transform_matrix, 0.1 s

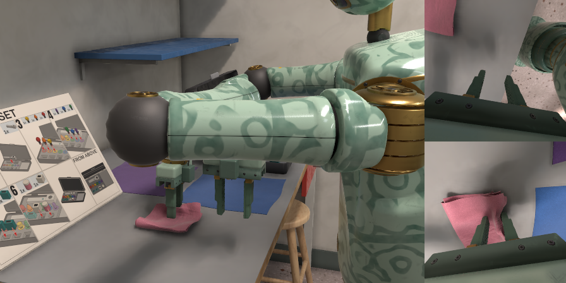R 541 -66 15, 1 8 -100, 0 -100 -8, 27. L 355 73 102, 1 1 -100, -100 0 -1, 42. Base. Camera 135 863 469, 30 -91 -27, -95 -31 -1
right matrix: 1.000 -0.002 0.006 0.541 -0.002 -0.997 0.083 -0.066 0.006 -0.083 -0.997 0.015; gripper: 0.027
left matrix: -0.003 -1.000 0.005 0.355 -1.000 0.003 0.005 0.073 -0.005 -0.005 -1.000 0.102; gripper: 0.042
base: 0.000 0.000 0.000

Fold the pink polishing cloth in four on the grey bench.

right matrix: 1.000 -0.002 0.006 0.541 -0.003 -0.997 0.082 -0.063 0.006 -0.082 -0.997 0.014; gripper: 0.022
left matrix: -0.001 -1.000 0.004 0.355 -1.000 0.001 0.005 0.073 -0.005 -0.004 -1.000 0.101
